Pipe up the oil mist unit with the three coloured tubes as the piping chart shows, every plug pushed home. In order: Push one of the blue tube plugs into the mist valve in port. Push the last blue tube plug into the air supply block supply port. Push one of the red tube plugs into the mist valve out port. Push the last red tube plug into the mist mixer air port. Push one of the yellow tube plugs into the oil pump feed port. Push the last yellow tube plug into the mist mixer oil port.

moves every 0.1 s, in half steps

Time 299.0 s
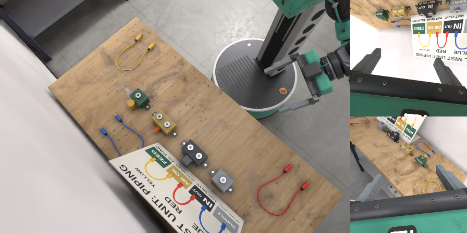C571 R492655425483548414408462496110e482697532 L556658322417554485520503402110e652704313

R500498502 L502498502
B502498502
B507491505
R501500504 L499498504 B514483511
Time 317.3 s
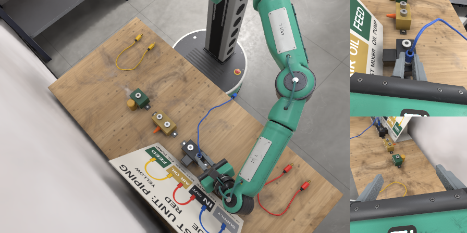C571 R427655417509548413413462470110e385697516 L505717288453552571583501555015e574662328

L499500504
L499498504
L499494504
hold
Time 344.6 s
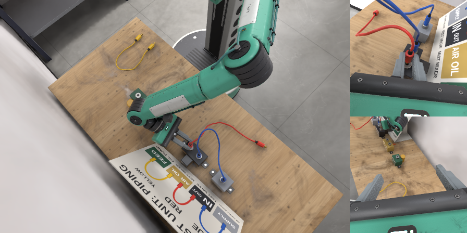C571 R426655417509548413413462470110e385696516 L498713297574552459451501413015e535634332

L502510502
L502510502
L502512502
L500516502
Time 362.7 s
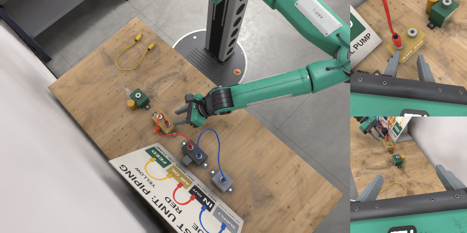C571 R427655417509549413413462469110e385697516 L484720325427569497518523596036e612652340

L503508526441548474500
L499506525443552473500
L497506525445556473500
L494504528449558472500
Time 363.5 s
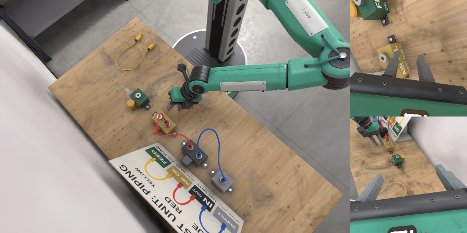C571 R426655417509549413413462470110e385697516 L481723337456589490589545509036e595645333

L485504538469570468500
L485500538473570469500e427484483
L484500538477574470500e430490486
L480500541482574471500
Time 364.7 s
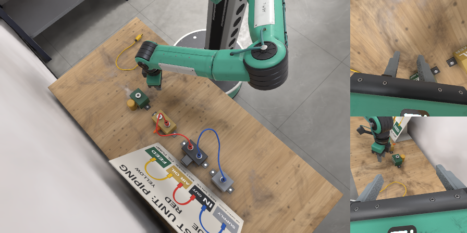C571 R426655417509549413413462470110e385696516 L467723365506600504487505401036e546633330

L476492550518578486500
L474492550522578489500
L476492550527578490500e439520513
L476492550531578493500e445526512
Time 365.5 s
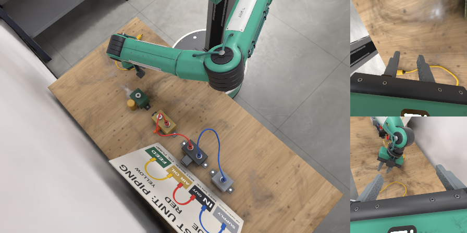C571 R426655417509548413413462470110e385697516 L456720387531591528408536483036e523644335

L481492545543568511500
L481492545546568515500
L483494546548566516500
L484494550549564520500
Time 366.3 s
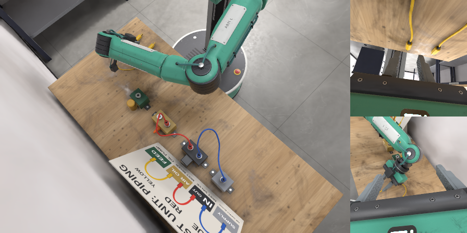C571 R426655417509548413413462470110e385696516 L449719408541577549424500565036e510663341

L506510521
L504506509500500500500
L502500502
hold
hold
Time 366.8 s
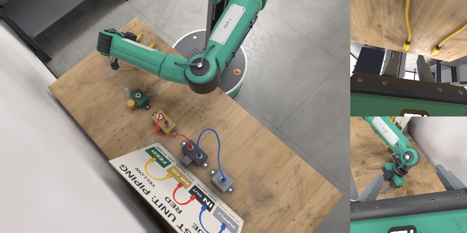C571 R426655417509548413413462470110e385696516 L449720410542577549424500565036e509664342

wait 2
L504498499
hold
L504498499
hold
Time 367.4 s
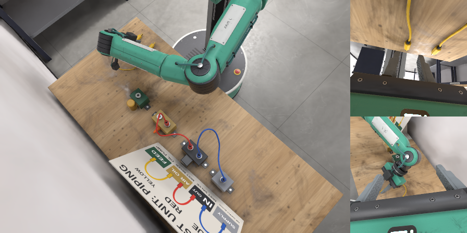C571 R426655417509548413413462470110e385696516 L450720410542577549424500565036e509664341

hold
L507506505
L512516510
L517522513502500500500
L520524516
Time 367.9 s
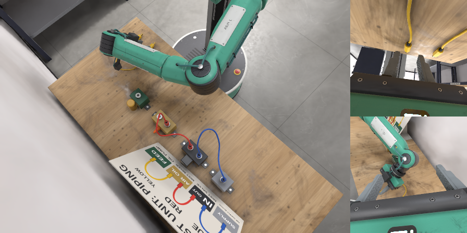C571 R426655418509548413413462470110e385696516 L452723412542576549424500565036e510666341

L520526516
L520526516500498500500
L518524517
L515520513
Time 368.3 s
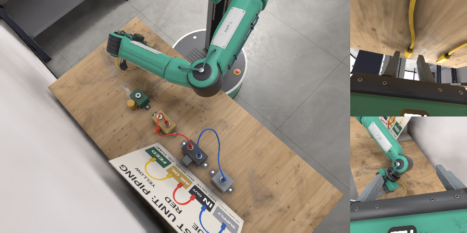C571 R426655417509548413413462470110e385696516 L455729415542576550423500564036e512670341

L510512508
L508506507
L505502505
L502500502
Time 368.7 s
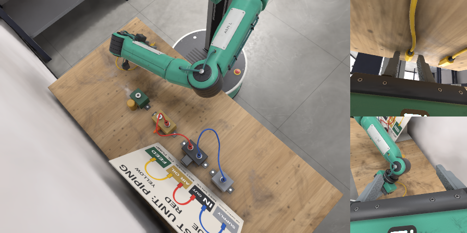C571 R426655417509548413413462470110e385696516 L457731417542576550423500564036e512671341

hold
hold
L502498502502500500464
hold
L502500500500500500500
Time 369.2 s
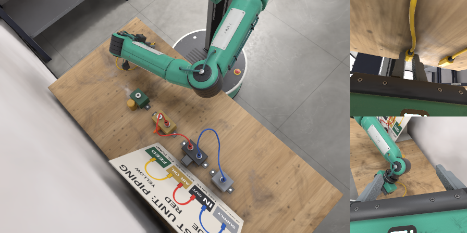C571 R426655417509548413413462470110e385696516 L457731417542575551423499564016e512672341

hold
hold
hold
L504482497498500500500
L502464491495502503500
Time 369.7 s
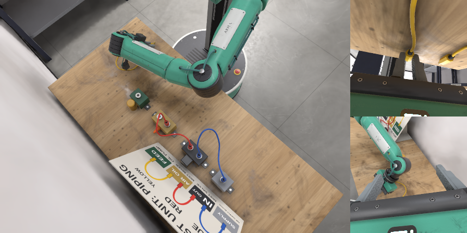C571 R426655417509548413413462470110e385697516 L457729416542576550424500564015e512671341

L500458482488506511500e502456491
L500460471481508516500e502448491
L499464465478510521500e508448490
L496468460476512523500
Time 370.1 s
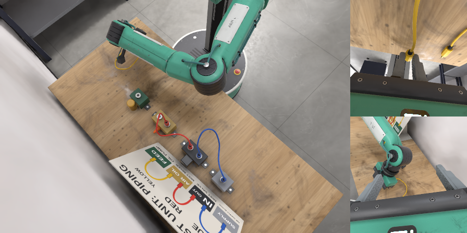C571 R426655418509548413413462470110e385697516 L456721410533587535428499569015e514660339

L494470452474512524500
L493472446474512524500
L492474444477512525500
L492476442477512527500
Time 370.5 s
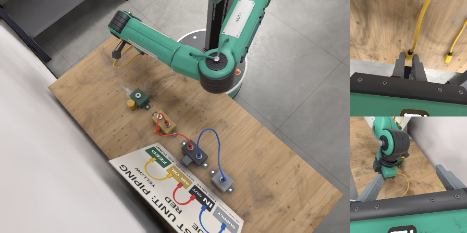C571 R426655417509548413413462470110e385697516 L454716399520596518434500575015e519651336

L491476439477512527500
L491478439477512527500
L491480437477512527500
L491480437479512527500e546476486
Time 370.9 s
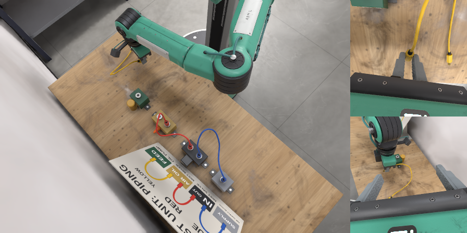C571 R426655417509548413413462469110e385697516 L451711384498600498442500582015e527645333

L491480439480512529500
L490480441480512531500
L492484442482512530500
L492486444482512530500
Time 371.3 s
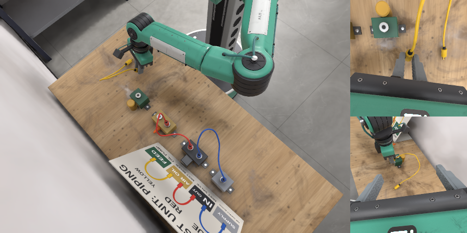C571 R426655417509548413413462469110e385697516 L449708370475596486450500587015e539642330

L493488448482510530500
L494488452482510530500
L495490456484512532500
L496494462484512532500
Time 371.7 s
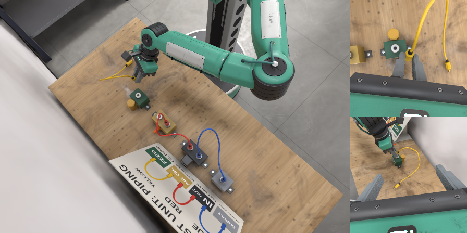C571 R426655417509548413413462469110e385697516 L447706360452585477457500590015e552645327

L499498467484512532500
L500500471486512532500
L503502477490510529500
L505504485491508524500
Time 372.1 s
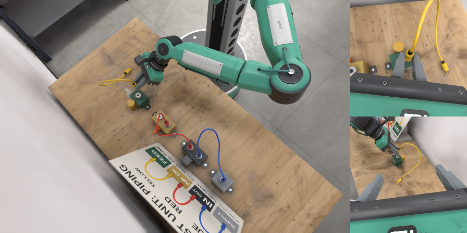C571 R426655417509548413413462469110e385697516 L447707353433569474465500594015e565652327

L506510491493506516500
L507514494496504509500
L505510497
L502500500500500502500
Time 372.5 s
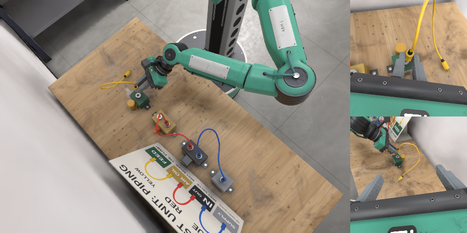C571 R426655417509549413413462469110e385697516 L448709352428564474467501594015e570656327

L502498502
hold
hold
hold
L500498502
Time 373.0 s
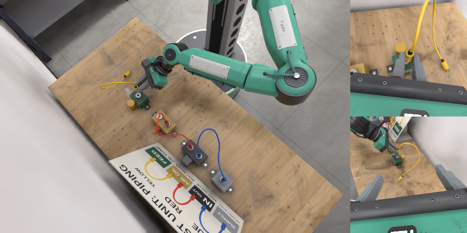C571 R426655417509548413413462469110e385697516 L448709352428564474467500594015e571656327

L501498504
hold
hold
L500498502
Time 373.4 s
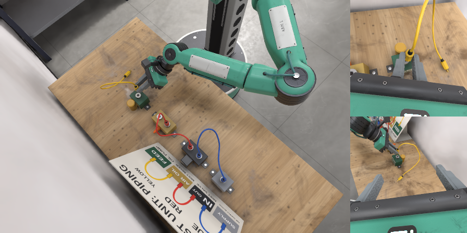C571 R426655417509548413413462469110e385697516 L448709352428564474467500594015e570656327

hold
hold
hold
hold
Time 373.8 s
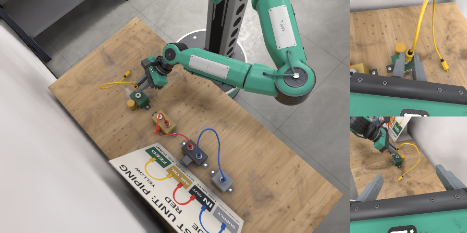C571 R426655417509548413413462469110e385697516 L448709352428564474467500594015e570656327

hold
hold
L497506496500500502500
L494514493
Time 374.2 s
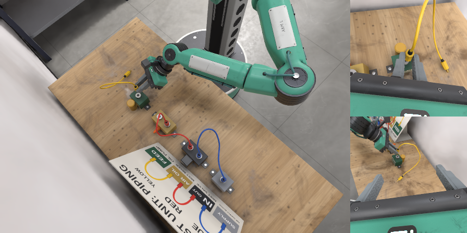C571 R426655417509548413413462470110e385697516 L448710352428564475467500594015e570657327

L496516493
L497516496498500502500e498504498
L500514500
L500510502
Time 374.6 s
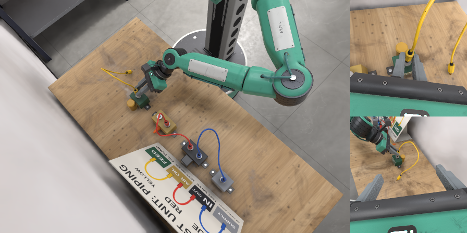C571 R426655417509549413413462470110e385696516 L447714350427563474467500594015e570658327

L500510502
L500512502
L502514502
L502522502
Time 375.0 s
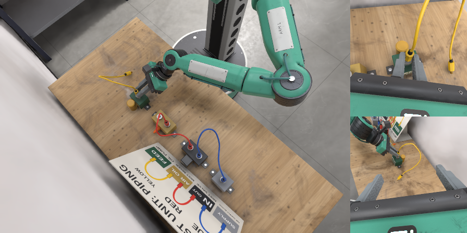C571 R427655417509548413413462470110e385697516 L447716350427563474467500594015e570660327

L500522502
L500520502
L500520502
L500520500
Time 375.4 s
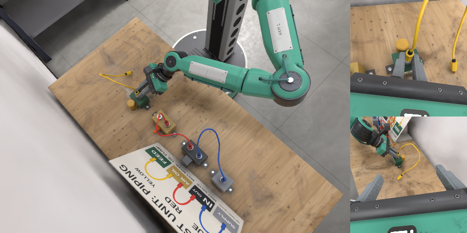C571 R427655417509548413413462470110e385697516 L447718350426562474467500594015e570662327

hold
L500512502
L500506502
L500502502
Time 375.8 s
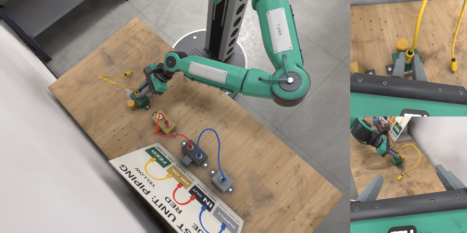C571 R426655417509548413413462470110e385697516 L447718350426562474467500594015e570662327

L500498502
L500496502
hold
hold
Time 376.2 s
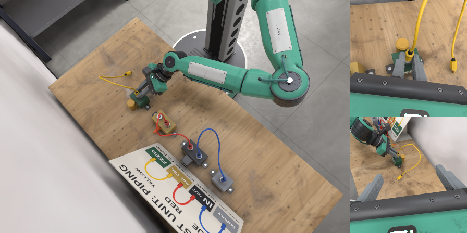C571 R426655417509549413413462470110e385697516 L447718350427563474467500594015e569661327

hold
L500496502500502500521
hold
hold
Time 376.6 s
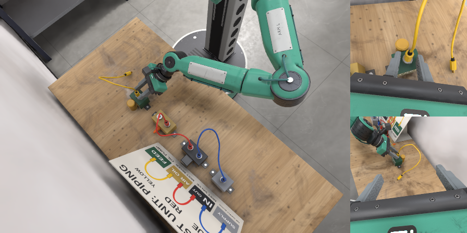C571 R426655417509548413413462470110e385696516 L446718350427564475468500595036e569661327

hold
L504498501
L512488508
L522478516
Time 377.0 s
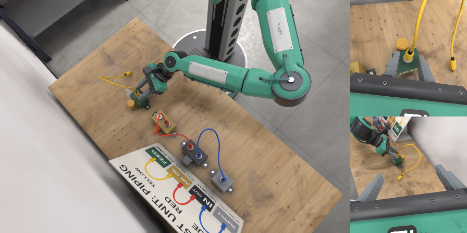C571 R426655417509549413413462469110e385697516 L448717351427564475468500595036e570660327

L527470531504498497500
L526470544509496494500
L506482548516494488500
L485498546521492481500
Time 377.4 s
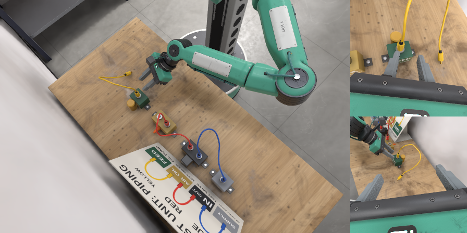C571 R427655417509548413413462470110e385697516 L452712359431568477465495594036e570657327

L470508543524492479500e425480495
L466512542526494480500e426480497
L466510540527494482500
L467506538527494482500
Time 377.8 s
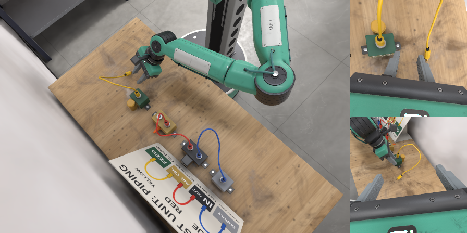C571 R426655417509549413413462470110e385697516 L445714368443581489458483589036e555654327

L470502533527496482500
L476500530527498482500
L483498526527498484500
L488496523528498486500
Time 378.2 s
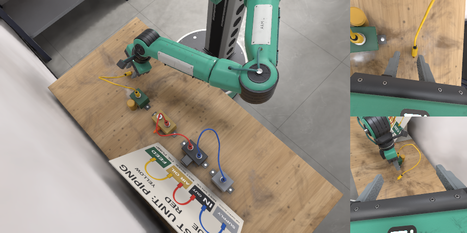C571 R426655417509548413413462470110e385697516 L439715374454589503454473584036e545653328

L491498516526500488500
L494500511520500490500
L496508511513500493500
L496512509507500496500
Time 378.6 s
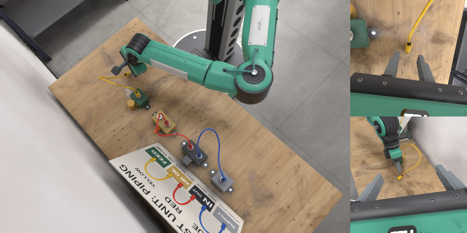C571 R426655417509548413413462470110e385697516 L437715378462591519450463578036e542655328

L497508505
L500502502
hold
hold
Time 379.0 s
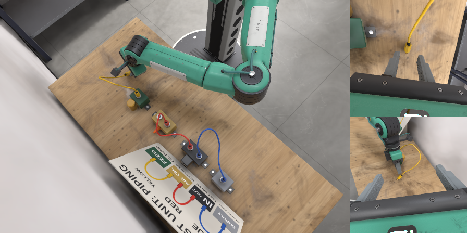C571 R426655417509548413413462470110e385697516 L436717378463591520450462578036e541656328

L498506502502500500500
L495518505
L491526508
L491530508502500500500
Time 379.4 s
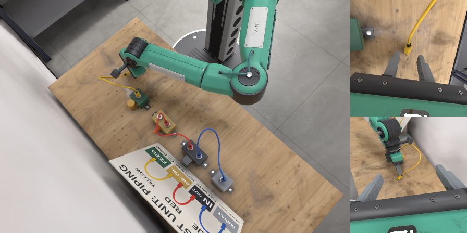C571 R426655417509548413413462470110e385697516 L435720379463590521450461577036e540658329

L491532508
L491532508
L491528508502500498500
L493522508
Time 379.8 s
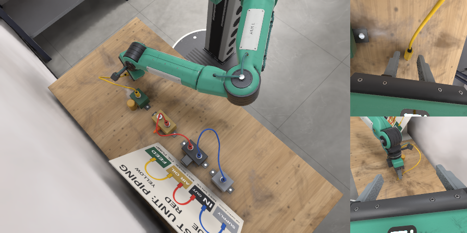C571 R426655417509548413413462470110e385697516 L433727380464591522449461577036e536662330

L495516505
L497510505
hold
hold
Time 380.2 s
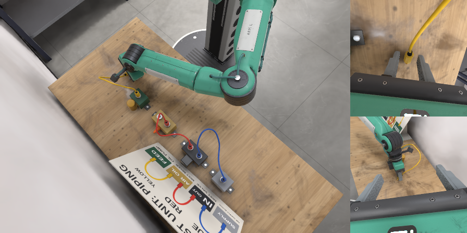C571 R426655417509548413413462470110e385697516 L432730381464591523449461577036e535663330

L502498500
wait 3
L502498502500500500464
hold
hold
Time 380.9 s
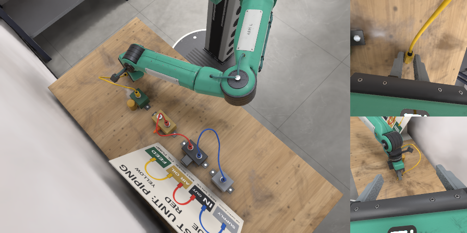C571 R426655417509548413413462470110e385697516 L432730381464591523449461577016e535663330

hold
hold
hold
L504480499498498502500e504482497
L509462496e507474496
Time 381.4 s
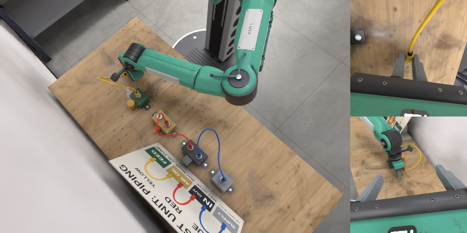C571 R426655417509548413413462470110e385697516 L432729381464591522449461576015e535662330

L518444496493492504500
L525432495487482507500
L533426493483476508500
L539426490481474508500
